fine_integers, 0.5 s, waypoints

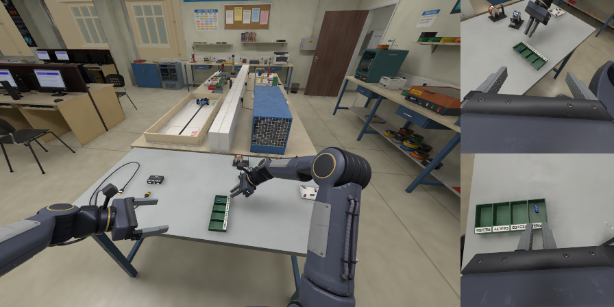R 568 -157 71, 22 62 -76, 94 -33 0, 16. L 411 128 226, 29 -80 -53, -94 -35 3, 110. Base. Camera 58 -21 684, 79 -19 -58, -24 -97 0
56770,-15738,7077,-21391,-15092,-7919,1604,41093,12773,22571,19366,-13205,10452,11000,0,0,0

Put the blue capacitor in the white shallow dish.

58869,-9482,3622,-21242,-15361,-7853,1604,41129,12843,22547,19362,-13207,10462,11000,-1,-1,-1
